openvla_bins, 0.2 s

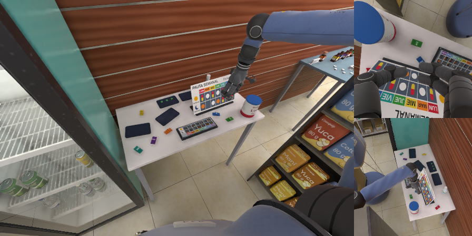R 312 -130 832, -4 64 76, -76 48 -44, 23, tips 0 -24 158, 15 22 160, -15 22 160. Base. Camera 685, 0 -67 -74

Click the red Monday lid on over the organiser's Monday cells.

151 98 132 130 97 99 39 128 128 128 128 128 128 128 128 128 128 128 128
